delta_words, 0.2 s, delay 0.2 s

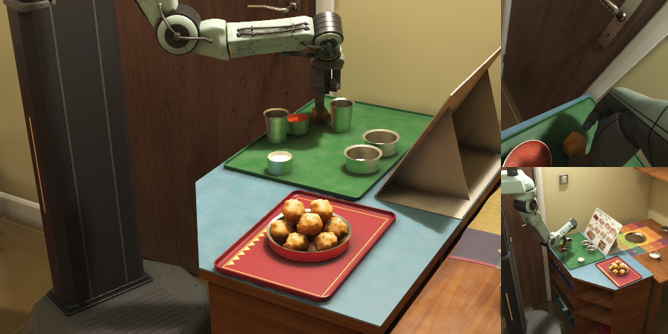R 151 806 1993, -1 100 0, 12 0 99, 31, tips 20 21 149, 19 90 150, 8 52 89, -13 49 79. Camera 861, -2 44 90, 100 3 0

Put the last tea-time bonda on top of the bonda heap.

R down 13 tipaway 0 close 9t500506500i501492500m500500500r500500500
